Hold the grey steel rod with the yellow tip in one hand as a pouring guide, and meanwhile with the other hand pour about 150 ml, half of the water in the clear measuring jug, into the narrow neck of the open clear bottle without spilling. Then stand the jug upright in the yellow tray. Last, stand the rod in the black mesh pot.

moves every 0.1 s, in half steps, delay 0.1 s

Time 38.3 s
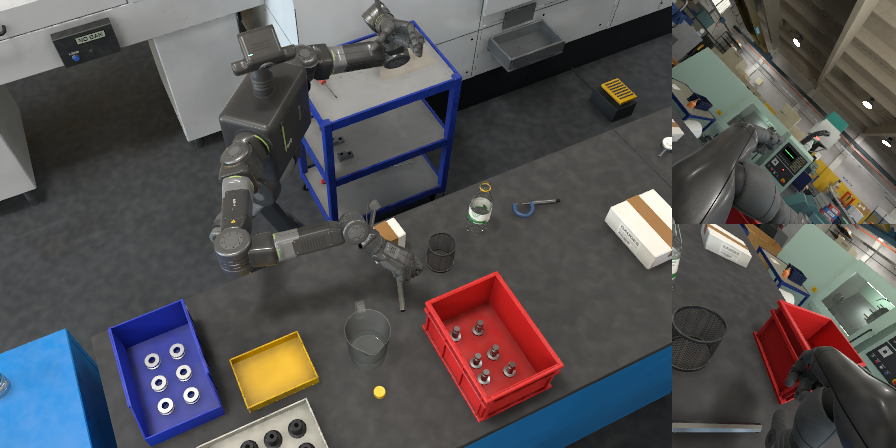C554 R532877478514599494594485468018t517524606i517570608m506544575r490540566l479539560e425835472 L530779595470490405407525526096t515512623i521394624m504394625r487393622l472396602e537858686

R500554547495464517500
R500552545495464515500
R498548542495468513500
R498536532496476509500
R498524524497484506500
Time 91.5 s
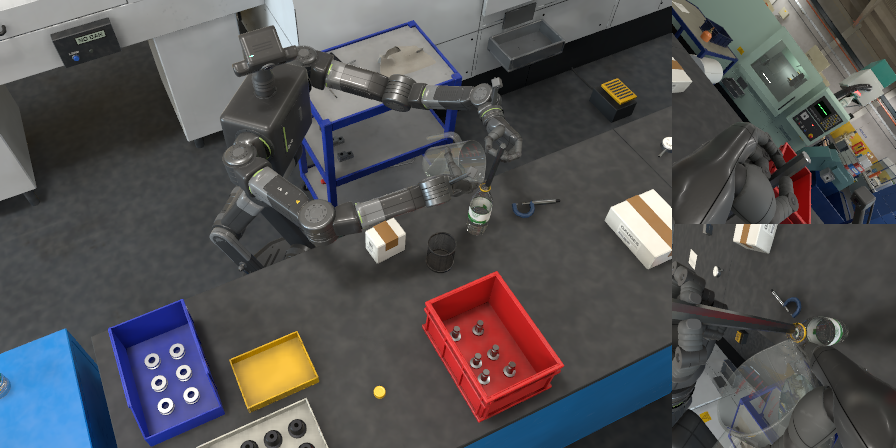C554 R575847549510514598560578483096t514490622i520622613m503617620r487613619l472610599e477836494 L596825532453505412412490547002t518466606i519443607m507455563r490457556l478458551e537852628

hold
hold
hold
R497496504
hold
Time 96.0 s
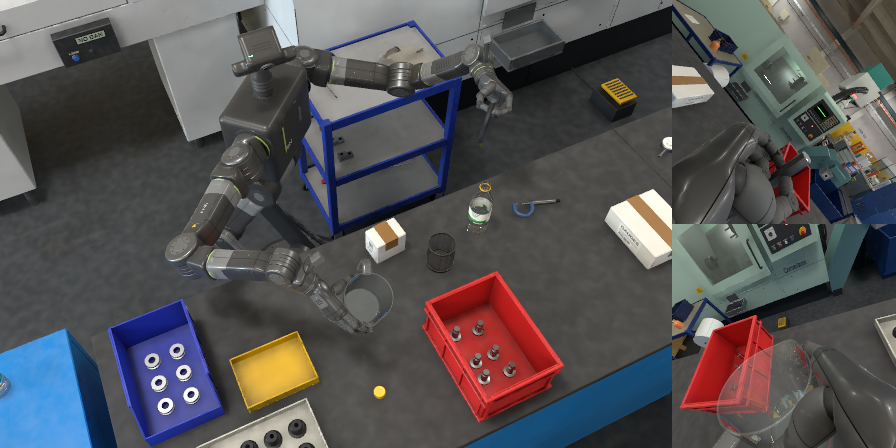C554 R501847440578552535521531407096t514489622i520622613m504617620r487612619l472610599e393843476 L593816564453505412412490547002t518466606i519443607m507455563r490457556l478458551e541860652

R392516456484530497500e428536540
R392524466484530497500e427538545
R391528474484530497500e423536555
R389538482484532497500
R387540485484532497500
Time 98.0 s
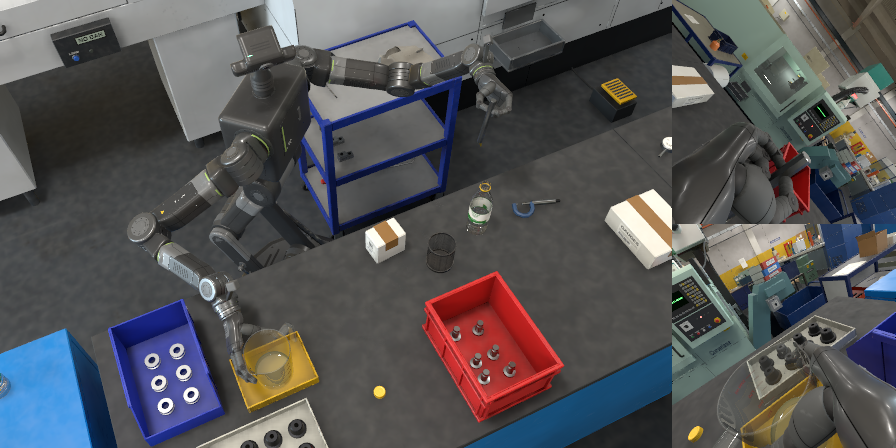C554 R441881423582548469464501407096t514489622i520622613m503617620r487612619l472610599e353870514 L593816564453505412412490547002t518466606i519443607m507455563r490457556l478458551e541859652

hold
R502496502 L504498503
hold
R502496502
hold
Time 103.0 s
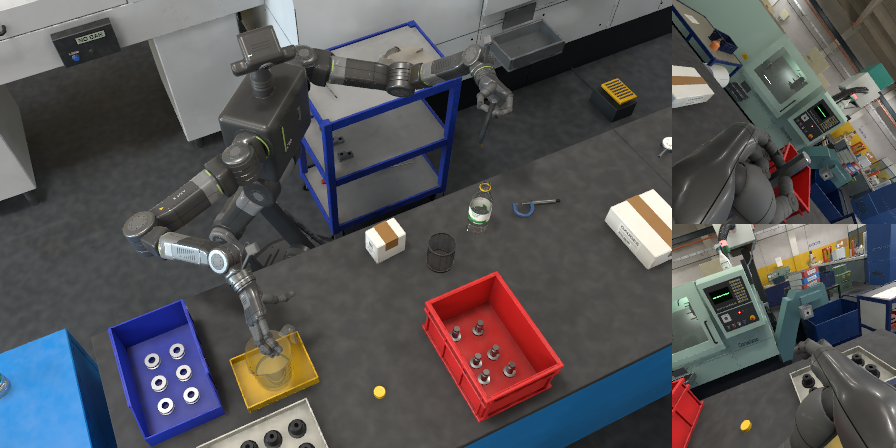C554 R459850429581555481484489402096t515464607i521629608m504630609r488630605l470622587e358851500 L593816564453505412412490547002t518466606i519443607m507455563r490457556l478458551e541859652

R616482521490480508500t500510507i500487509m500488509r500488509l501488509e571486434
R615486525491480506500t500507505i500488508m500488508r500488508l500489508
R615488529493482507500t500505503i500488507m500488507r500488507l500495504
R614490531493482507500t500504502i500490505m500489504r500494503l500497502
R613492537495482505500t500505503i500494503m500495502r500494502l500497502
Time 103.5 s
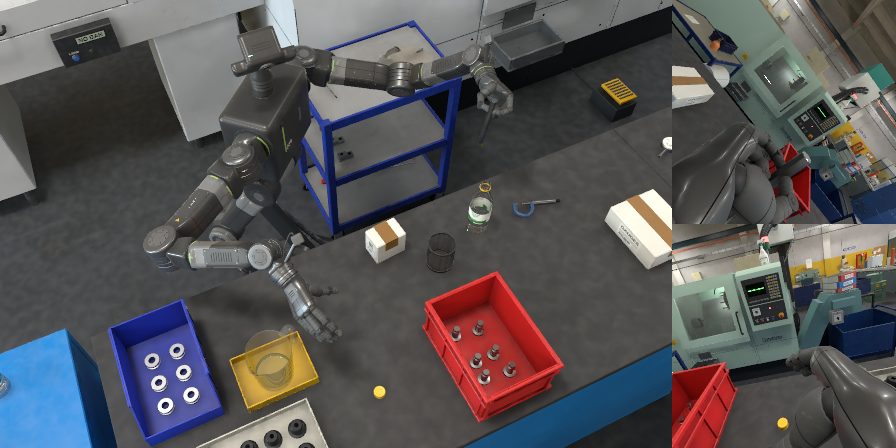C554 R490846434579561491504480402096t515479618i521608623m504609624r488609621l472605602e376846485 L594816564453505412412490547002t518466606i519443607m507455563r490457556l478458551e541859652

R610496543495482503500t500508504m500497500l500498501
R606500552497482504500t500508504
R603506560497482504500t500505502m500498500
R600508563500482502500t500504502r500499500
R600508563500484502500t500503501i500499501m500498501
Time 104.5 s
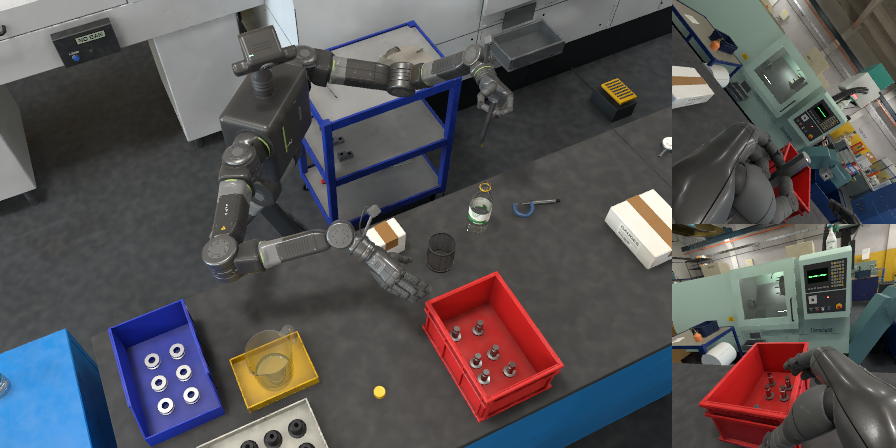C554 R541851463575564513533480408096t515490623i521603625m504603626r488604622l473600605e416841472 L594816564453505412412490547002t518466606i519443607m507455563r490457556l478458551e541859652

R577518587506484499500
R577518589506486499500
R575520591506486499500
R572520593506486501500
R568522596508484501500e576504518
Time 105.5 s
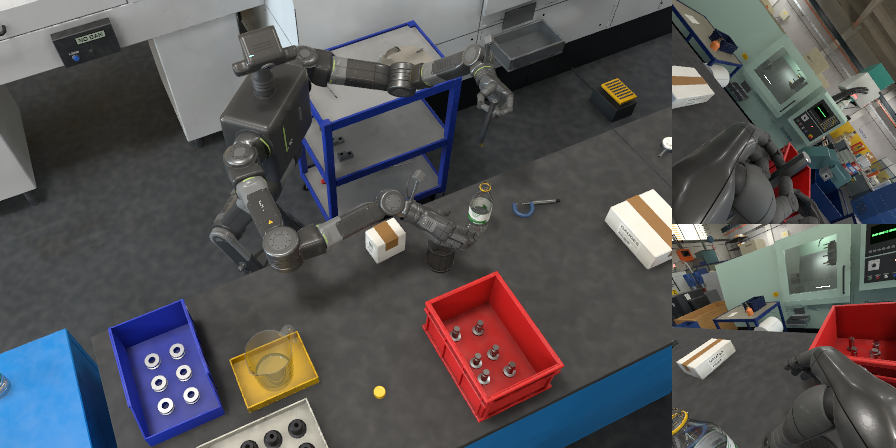C554 R574862509568561540555492417096t515490624i521603625m504603626r488604622l473600605e453843478 L594816564453505412412490547002t518466606i519443607m507455563r490457556l478458551e541859652

R541518595512488502500
R531514573510490502500
R521510551506494499500
R509502526
hold
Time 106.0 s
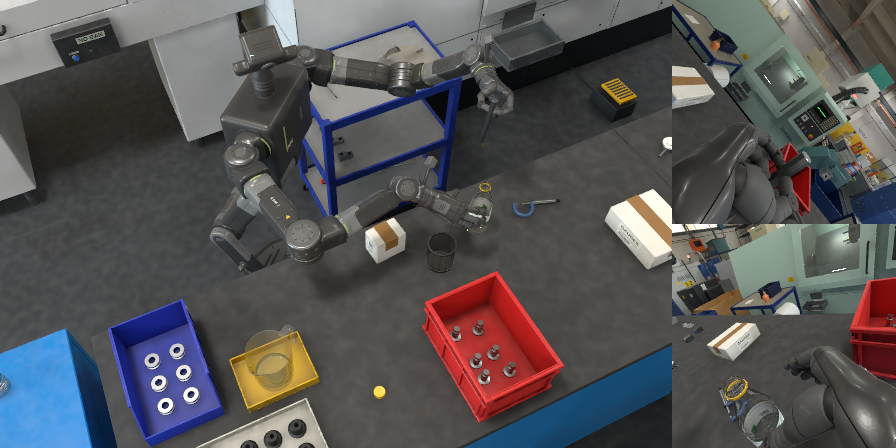C554 R582866528564559550562500421096t515490624i521603625m504603626r488604622l473600605e466846485 L594816565453505412412490547002t518466606i519443607m507455563r490457556l478458551e541859652

hold
hold
hold
hold
hold
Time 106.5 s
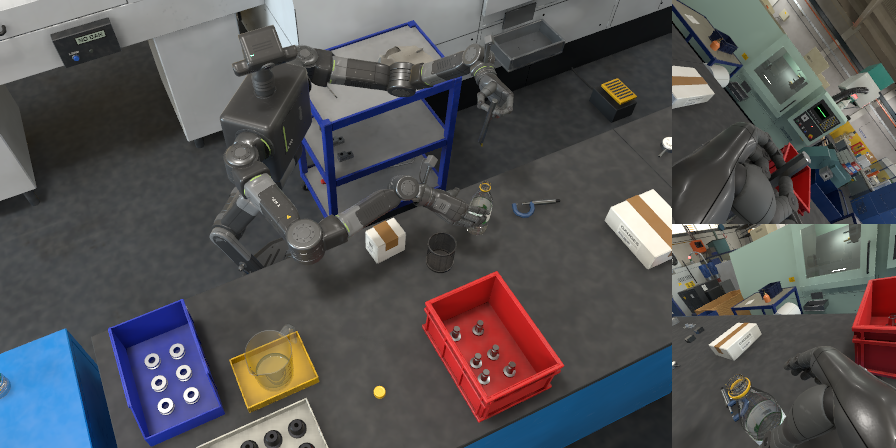C554 R582866528564558550562499421096t515490624i521603625m504603626r488604622l473600605e467846486 L594816565453505412412490547002t518466606i519443607m507455563r490457556l478458551e541859652

R494498499
hold
hold
hold
hold
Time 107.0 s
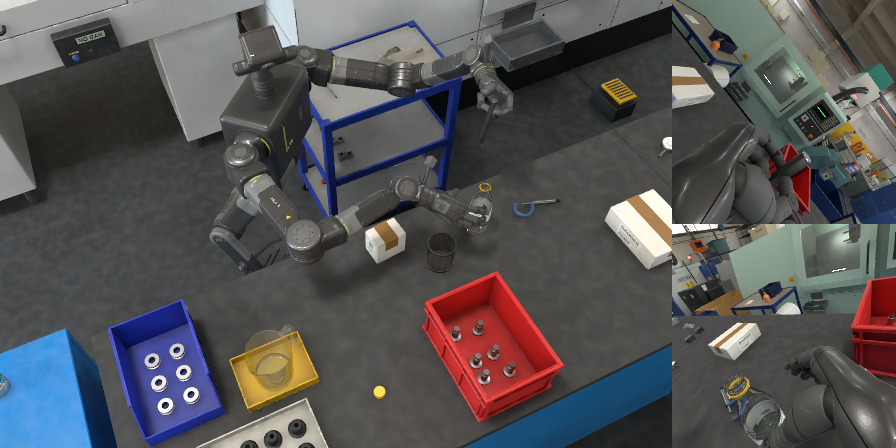C554 R582866528564558550562499421096t515490624i521603625m504603626r488604622l473600605e467846486 L594816565453505412412490547002t518466606i519443607m507455563r490457556l478458551e541859652

R503504507
R510510514
R520522524
R527528529t500504501i500497500m500498499r500498500l500497502
R533532532t500506501i500494501m500496500r500496500
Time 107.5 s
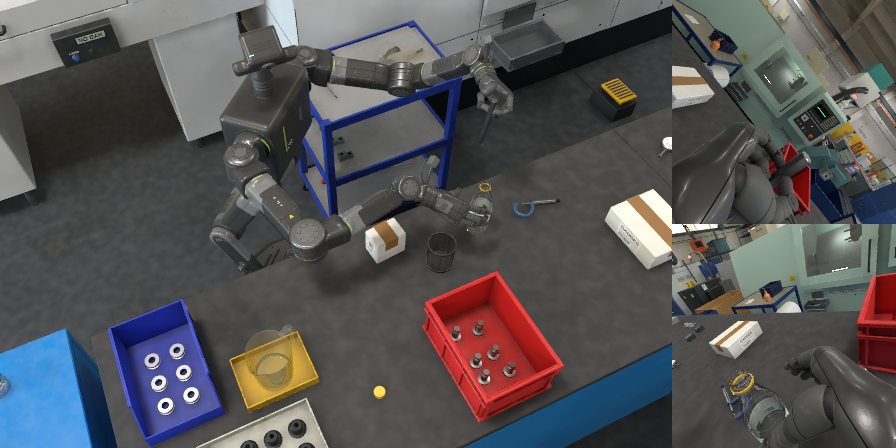C554 R585869531564558550562499421096t515490624i521603625m504603626r488604622l473600605e469847487 L594816564453505412412490547002t518466606i519443607m507455563r490457556l478458551e541859652

R533532530500500500500i500495500m500496500r500496500
R530528526i500496500m500495500r500496500
R525522521m500496500r500496500
R517514515
R510508510t500497499m499500500l500502499
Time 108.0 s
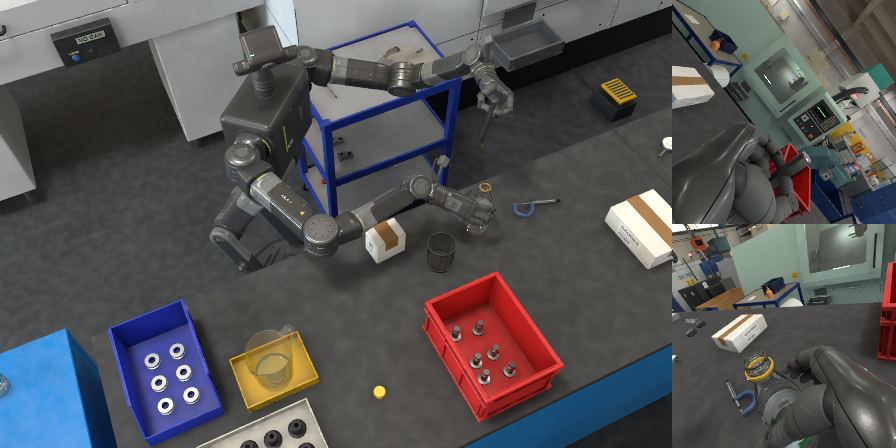C554 R592876537564558550562500421083t515497626i521595626m504596625r488597622l473597606e476851494 L594816565453505412412490547002t518466606i519443607m507455563r490457556l478458551e541859652

R503502505t500503501i500496501m500498500
Rt500502500i501500500m500499500l500499500
Rt500506501i500499500m500499500
Rt500510501i500496500m500498500l500499501
Rt500515501i500492501m500496500
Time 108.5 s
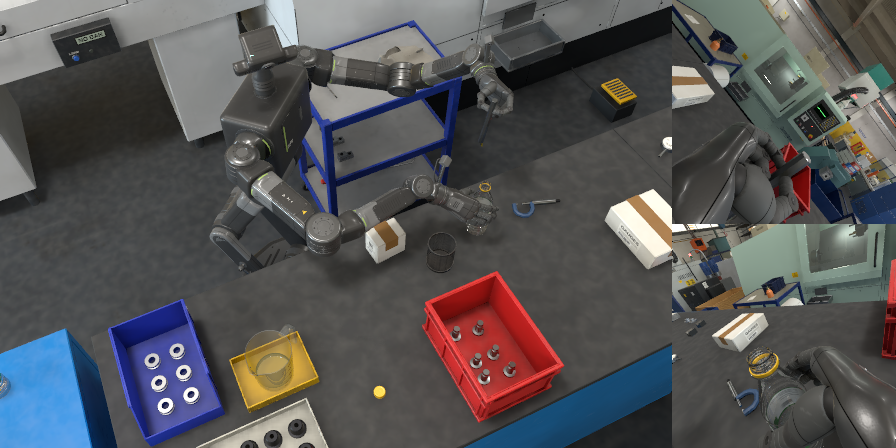C554 R594877538564558550562500421079t515501626i521594626m504595625r488596622l473596606e478852495 L594816565453505412412490547002t518466606i519443607m507455563r490457556l478458551e541859652

Rt500497499i500498500m500495500r500496500l500487503
Rt500492498i500500499m500495500l500498501
Rt500492498i500501499m500495500r500496500l500500501
Rt500499499i500498500m500495500r500496500l500498501
Rt500502500i500496500m500495500r500496500l500491501
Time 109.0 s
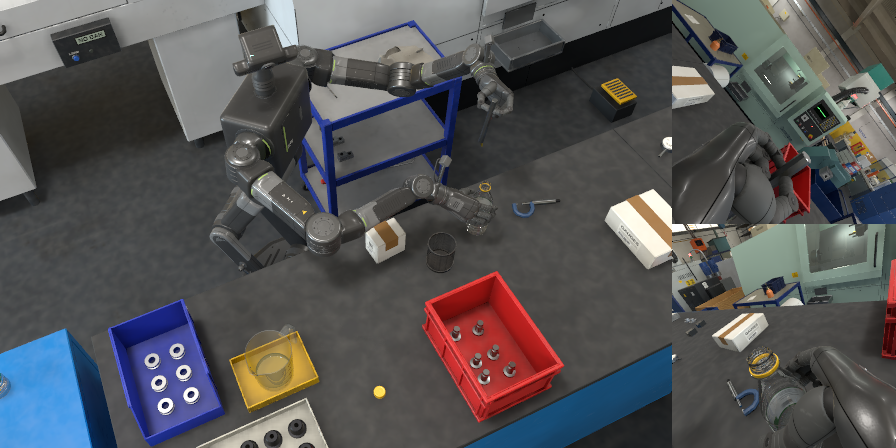C554 R594877538564558550562500421072t515501625i521589626m504587625r488592622l472592608e478852495 L594816565453505412412490547002t518466606i519443607m507455563r490457556l478458551e541859652

Rt500504500i500496500m500495500r500496500
Ri500497500m500499500r500496500l500496500
Rt500503500i500496500m500501500r500495500l500495500
Rt500503500i500496500r500495500l500494500
Rt500504500i500496500r499495500l500495500
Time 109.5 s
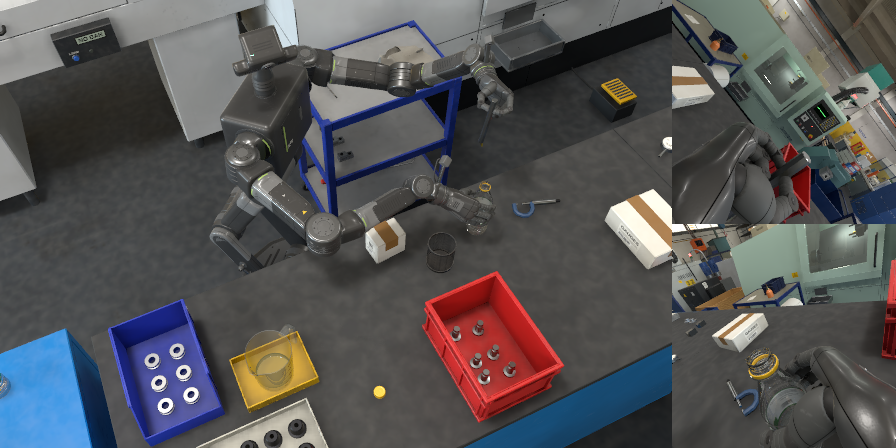C554 R594877538564558550562500421063t515505625i521583626m504585626r488585622l472581609e478852495 L594816565453505412412490547002t518466606i519443607m507455563r490457556l478458551e541859652

Rt500504500i500495500r499495500l500495500
Rt500504500i500495500r500495500l500495500
Ri500499500m500499500r500499500l500503500
Rt500510499i500496499m500497499r500499500
Rt501517499i500493499m500495499r500498499
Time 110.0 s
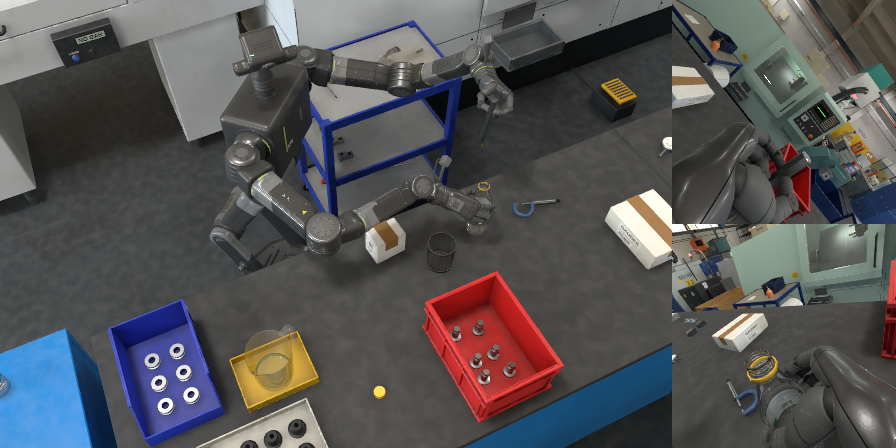C554 R594877538564558550562500421059t515508625i521580626m504585626r487581622l472575609e478852495 L594816565453505412412490547002t518466606i519443607m507455563r490457556l478458551e541859652

Rt501517499i500491499
Rt500518498i500488499m500494500l500499500
Rl500497500
hold
hold
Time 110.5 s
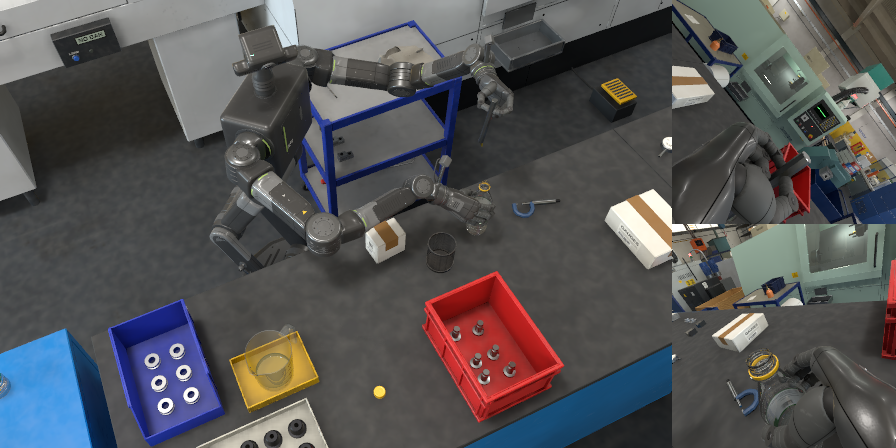C554 R594877538564558550562500421055t515510625i521579626m504582625r487582621l472577609e478852495 L594816565453505412412490547002t518466606i519443607m507455563r490457556l478458551e541859652

R494490499r501497500
R489478494
R479456482500502500500
R471438472e476460475
R461422460500504500500
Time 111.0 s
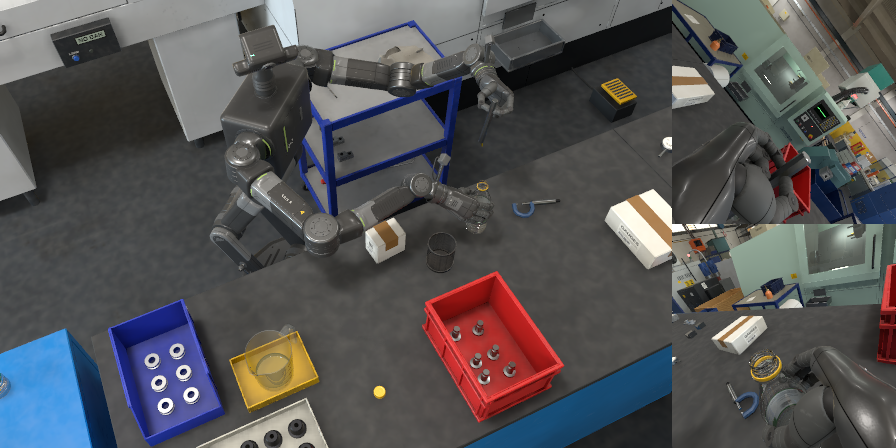C554 R592872536564558550561500421055t515510624i521579626m504582626r488581622l472577609e477850494 L594816565453505412412490547002t518466606i519443607m507455563r490457556l478458551e541859652

R454412453
R449404448500504500500
R447406447500504500500
R447406447500504500500 L494498497
R447406447500504500500 L491500492502500498500
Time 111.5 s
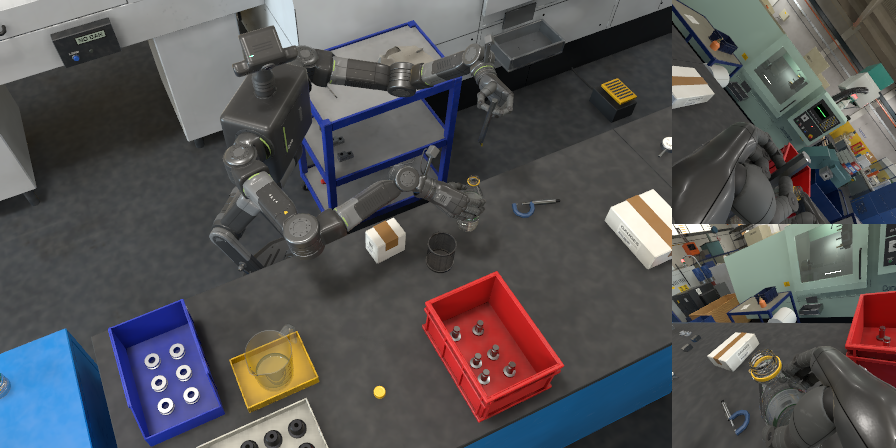C554 R581852524566558547558500419055t515510624i521579626m504582626r488581622l472576609e466839486 L594816565453505412412490547002t518466606i519443607m507455563r490457556l478458551e541859652

R445412443500504500500t502518498m500495499 L480506478503500494500
R440422440500506500500 L470512462506502491500
R433444433500506500500 L461518446508502489500
R427466423500506500500 L454520439508502489500
R422484416500506500500 L453522436508502487500
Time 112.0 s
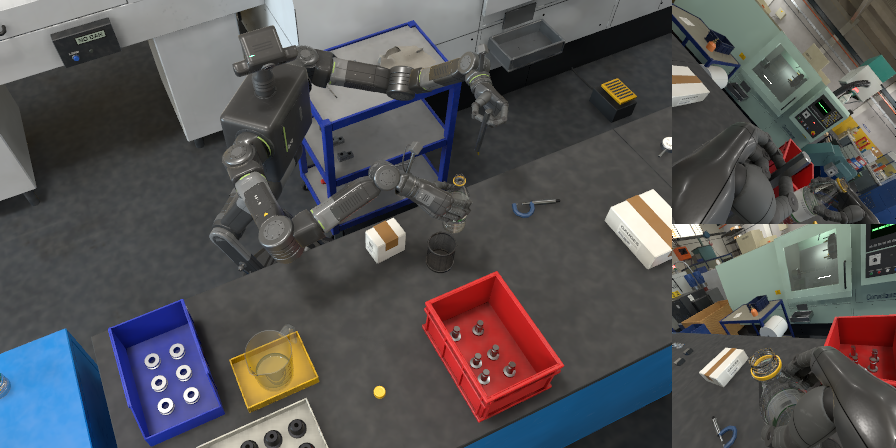C554 R567834508568558544554500416055t516510624i521579626m504582625r488581622l472576609e453833479 L588819556452512413412493547002t518466606i519443607m507455563r490457556l478458551e541861649

R420492416500508500500 L453522434508502487500
R418496416500508500500e409512477 L455520437510502488500
R420498418500506500500e408508483 L454522439510502488500
R420496418498506500500 L454520441508502487500
R418496418498508500500 L454522439508502487500
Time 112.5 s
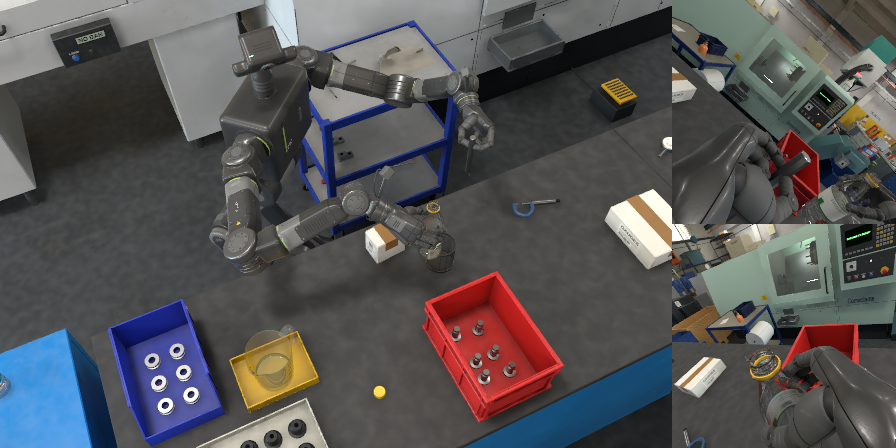C554 R548834487571558540549500413055t516510624i521579626m504582625r488581622l472576609e431835473 L577826539452523415413499549002t518466606i519443607m507455563r490457556l478458551e540863642

R418496418500508500500 L456522441508502487500
R420500418500506500500 L458522443508502487500
R423508419500506500500 L459524446508502489500
R427520423500506502500 L462524450508500489500
R433540433500506500500 L464526453508500489500e491496472
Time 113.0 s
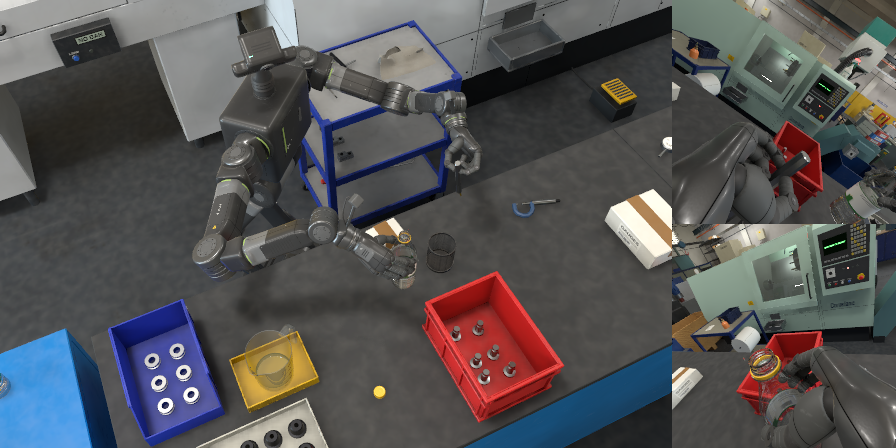C554 R529835465573558536544500410055t516510624i521579626m504582625r488581622l472576609e412839472 L567833524454534418414503550002t518466606i519443607m507455563r490457556l478458551e537863634

R440560440500506500500 L464526453506502489500e491494472
R445578445500506500500 L464524453506502491500
R447586445500506502500 L464526451508502491500
R447586445500506500500 L464526451508500489500
R447584447500506500500 L462524450508502489500e488486467
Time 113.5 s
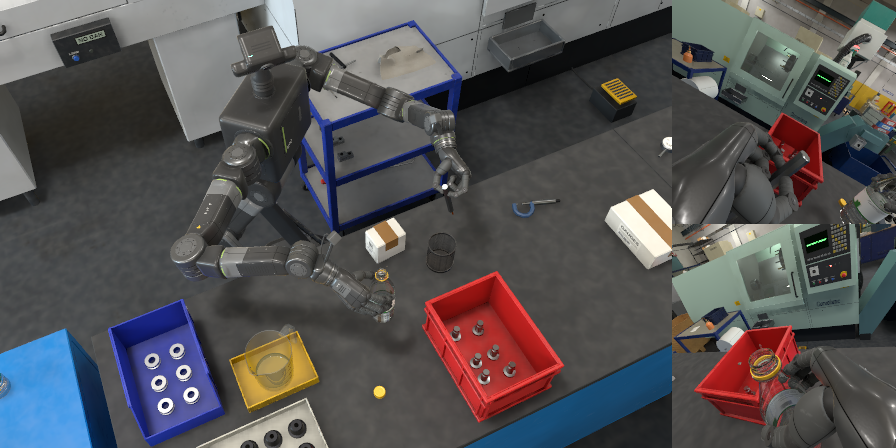C554 R515853450574558532540500408055t516510624i521579626m504582625r488581622l472576609e396843475 L559840512456542421415507552002t518466606i519443607m507455563r490457556l478458551e535863627

R448582450 L462524452506502489500e494476477
R455576457500504500500 L464524453506502489500e498462477
R464566465500504500500 L466524455506500491500e496462477
R474550477 L469520458508500491500e491464472
R482534487 L475516469505500493500e492472476
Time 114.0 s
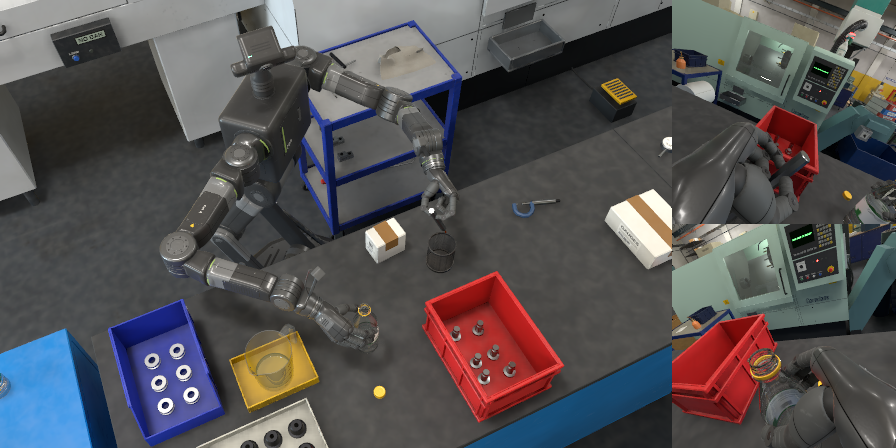C554 R505872438576558530537500407055t516510624i521579626m504582625r488581622l472576609e387844478 L551847499458550424416511553002t518466606i519443607m507455563r490457556l478458551e533857621

R489520494498502500500 L481510480503500494500e493480480
L489502492e496486489
hold
hold
Rt500518498i498490499m501495499
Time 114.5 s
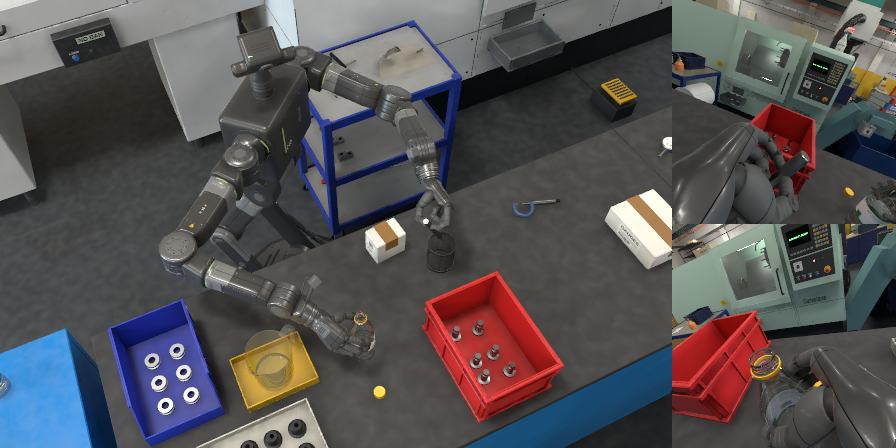C554 R503876436576558529536499407055t516510624i521579626m504582625r488581622l472576609e386844479 L548850494460553425417513554002t518466606i519443607m507455563r490457556l478458551e533853618

hold
hold
hold
R499494508 L495494505
R501494508
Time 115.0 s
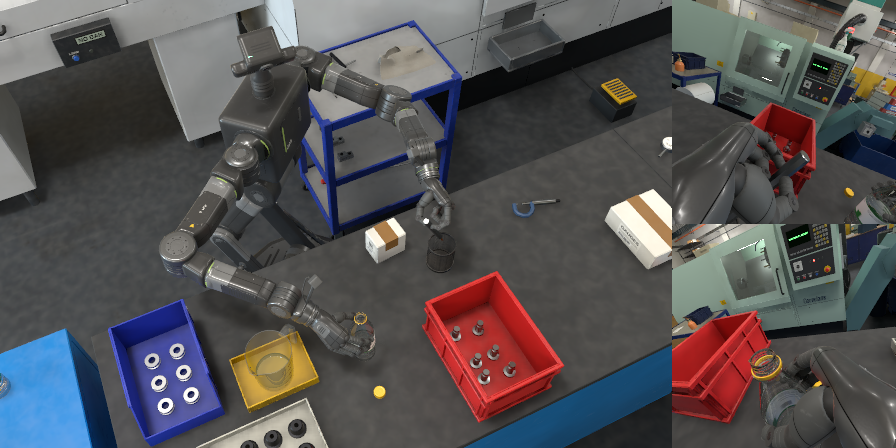C554 R503876436576558529536499407055t515510624i520579626m504582625r488581622l472576609e386844479 L548850494460553425417513554002t518466606i519443607m507455563r490457556l478458551e533853618

hold
L499496504502500498500
L499496504
hold
L499500506
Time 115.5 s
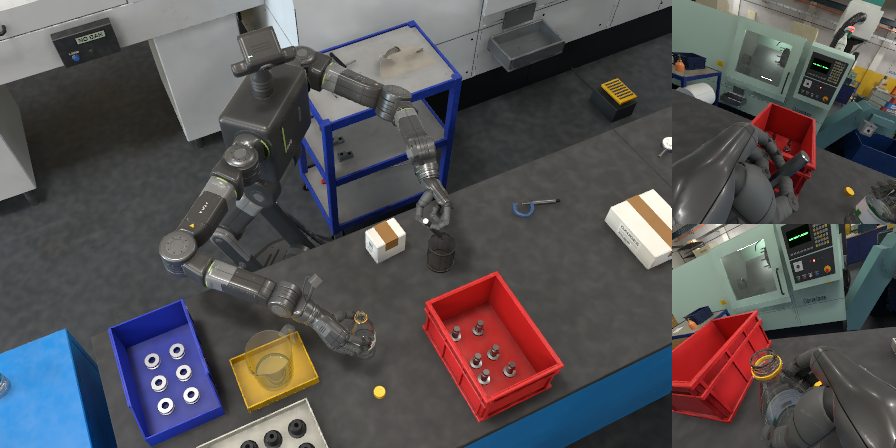C554 R503876436576558529536499407055t515510624i520579626m504582625r488581622l472576609e386844479 L548850495460554426417513554002t518466606i519443607m507455563r490457556l478458551e533853618

L501508506
R499498504 L502524509498500500500e505502507
R499502504 L506540509498502498500e506504511
R499504504 L510552512e507506518
R499502506 L510558514498502498500e505514515
